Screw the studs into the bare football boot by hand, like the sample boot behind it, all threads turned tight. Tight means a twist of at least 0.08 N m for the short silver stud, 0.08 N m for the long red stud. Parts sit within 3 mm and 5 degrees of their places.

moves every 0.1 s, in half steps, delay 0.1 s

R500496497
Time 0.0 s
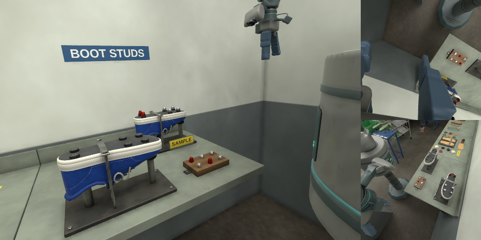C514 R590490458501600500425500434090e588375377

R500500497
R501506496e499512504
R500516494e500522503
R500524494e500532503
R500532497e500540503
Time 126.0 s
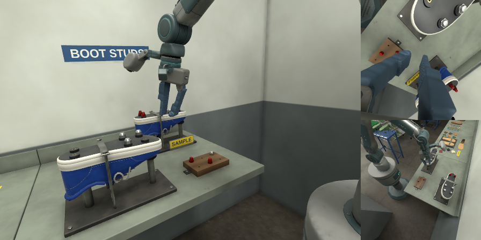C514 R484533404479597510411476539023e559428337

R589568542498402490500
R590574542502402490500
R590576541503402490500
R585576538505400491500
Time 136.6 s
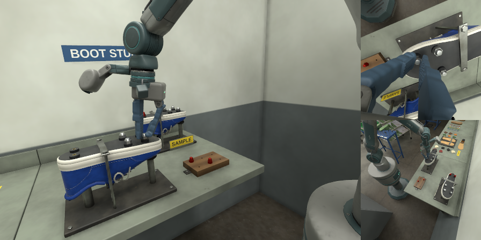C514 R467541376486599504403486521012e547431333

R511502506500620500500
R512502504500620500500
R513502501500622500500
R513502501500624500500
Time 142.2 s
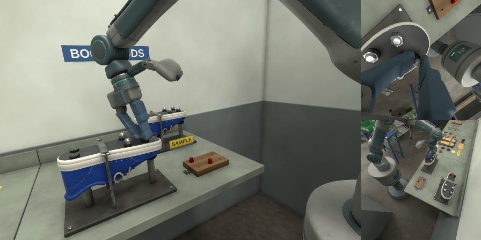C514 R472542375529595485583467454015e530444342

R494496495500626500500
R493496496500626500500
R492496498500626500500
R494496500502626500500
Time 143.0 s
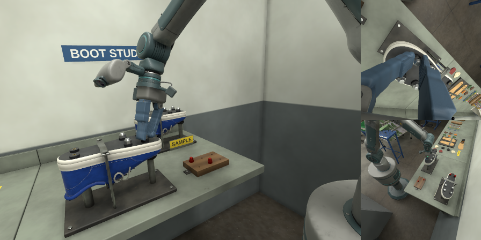C514 R468542374479595476438468428015e547433340

R501496508500614500500
R502496508500604500500
R504496507500596500500
R505496507500588500500
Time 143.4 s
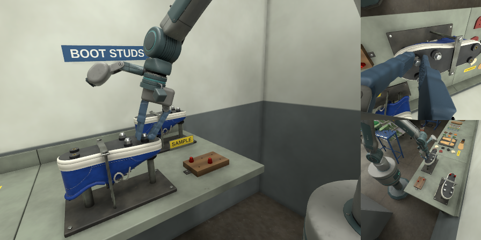C514 R467542376468595499405468495015e553428332

R506496506500584500500
R507496505500584500500
R508496505500584500500
R509496504500584500500
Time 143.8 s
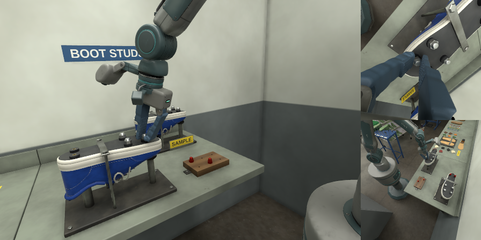C514 R467542377473595518420468551015e553427328

R510496503501590502500
R511496503501594501510
R509496501500572500505
R507496499499536502500
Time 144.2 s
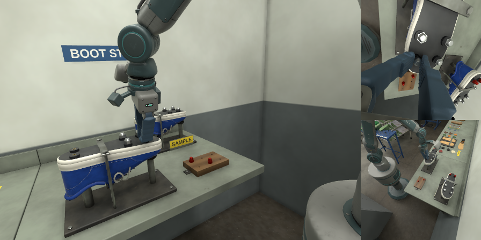C514 R469542378489594531466467588015e548429326

hold
hold
R502498499
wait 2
R500492500500480500500
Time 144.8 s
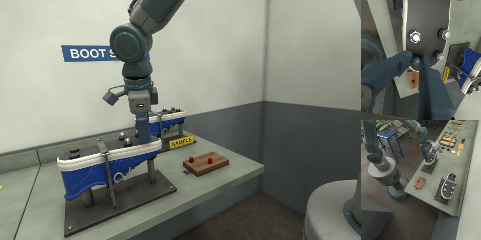C514 R469542379493594533481467592020e547430326

R498486501500458500500
R496484499500436500500
R495488496500420500500
R494490494500412500500
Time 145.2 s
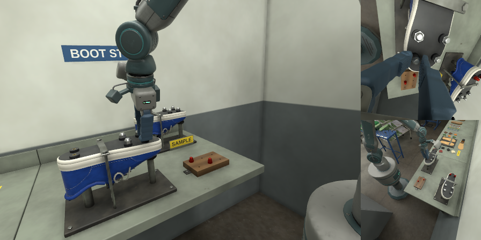C514 R468540378486594530457467584020e550428326

R497494495500412500500
R497496494499412501500
R499498491498412501500
R500498489500412500500
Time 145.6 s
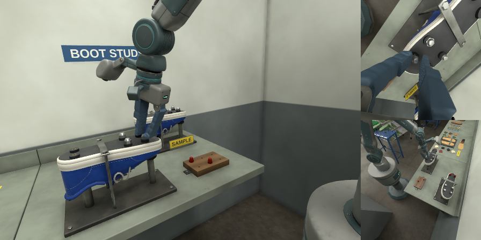C514 R467539377472595516416468544020e554427328

R499498490500410500500
R503498490498404500500
R505498488498392500500
R507498487498382500500
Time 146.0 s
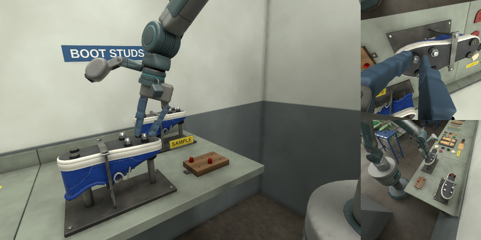C514 R467539375469595496406468485020e553428332

R510498487498376499500
R513498489498374499500
R515498492499374501500
R515498494498374501500
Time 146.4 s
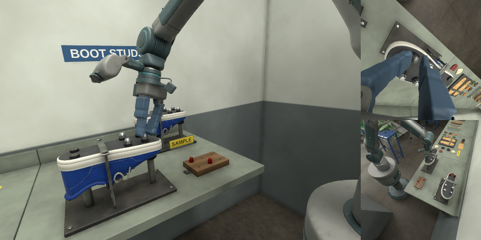C514 R468539373483595473449469420020e546434340

R516498498499374498500
R516498501500374498500
R516498503500374498500
R513498505500376500500
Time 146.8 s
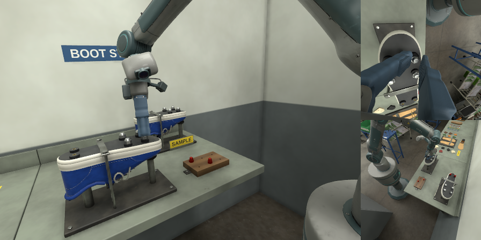C514 R471539373511595470531468410020e536440344

R511498508500376500500
R509498513501376499500
R507498512502374499500
R503498512502374499500
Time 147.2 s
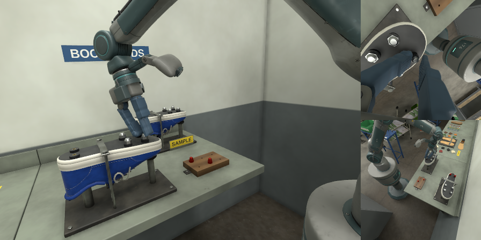C514 R473539375531595489589467467020e530443340

R501502512500374500500
R498506512500388500500
R499510508502418501500
R498508503502450501500
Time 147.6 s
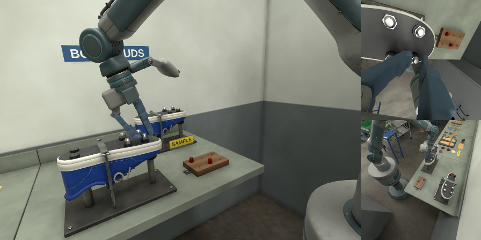C514 R472540377529594516582467546020e532439333

R500504500502478501500
hold
R503496500
hold
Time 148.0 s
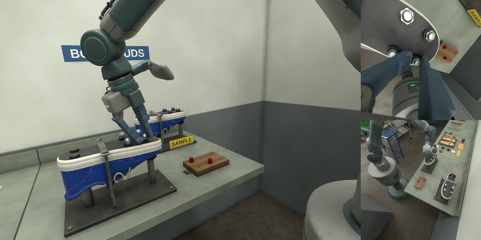C514 R472542378524594523569467564020e534437331

hold
R503498500500500500489
hold
hold
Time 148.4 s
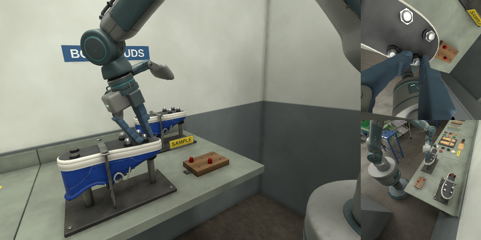C514 R472542378524594523570467564016e534437331

hold
R506496500500506500500
R506496497500546500500
R507496493500592500500
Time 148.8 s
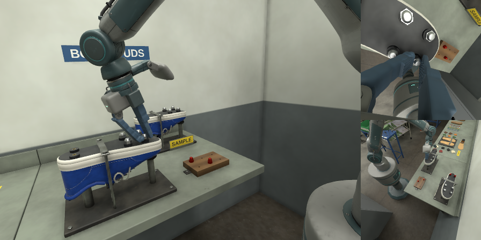C514 R472542378525594522572466561015e534438331

R508498491500620500500
R506498489502626501500
R503498488502628501500
R501498490502628500500
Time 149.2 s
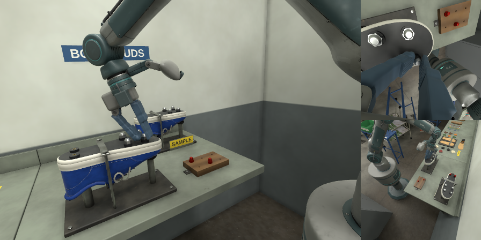C514 R472542376533594497594467488014e529443338

R498498490500626500500
R497498493501626502500
R495498493501628502500
R494498495500628500500
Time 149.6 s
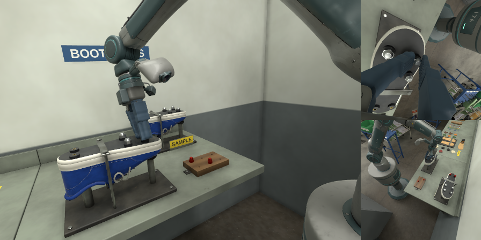C514 R471542374518595473550468420014e532443344

R494498499500628500500
R494498500500628500500
R494498504500628500500
R495498505500626498500
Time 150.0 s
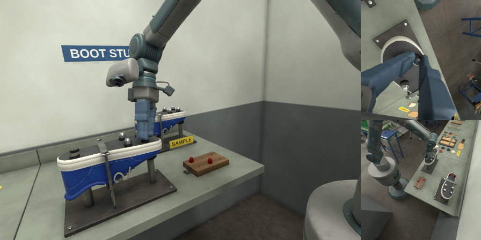C514 R469542373489595470469468411014e541437343

R497498508499626498500
R498498508500626500500
R500498508500618500500
R502498508500606500500
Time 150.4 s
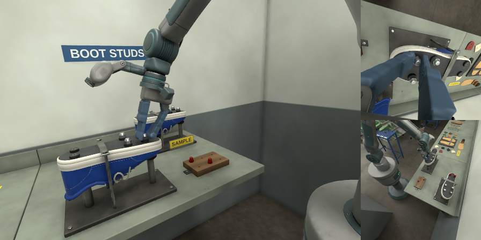C514 R467542375470595489411468467014e550430336

R504498508500598500500
R505498507500592500500
R506498506500586500500
R507498507500584500500
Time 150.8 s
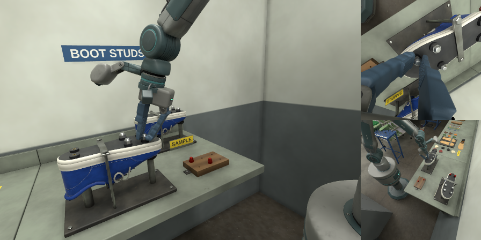C514 R467542377470595511410468530014e554428330

R508498506501584502500
R509498504499584503500
R510498503498588501500
R511498503499596501500
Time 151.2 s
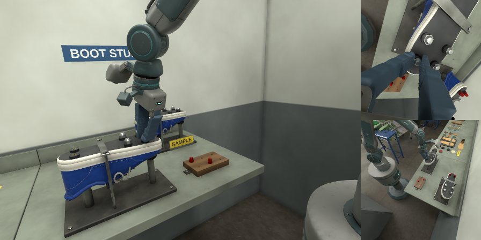C514 R468542378481594527443467575014e552428327

R510498503500596500510
R508498502500566500506
R506498500500530500500
hold
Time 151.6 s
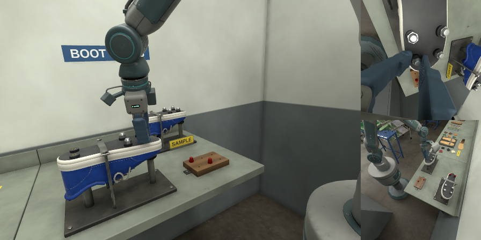C514 R469542379498594533491467594024e545430327

hold
hold
R500492500500480500500
R496486501500456500500
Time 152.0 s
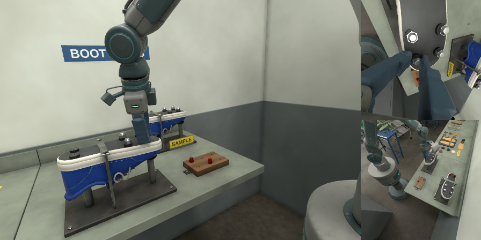C514 R469542379498594533491467594020e545430327

R496484501500432502500
R494486498498416501500
R495490496499408502500
R494494494499410502500
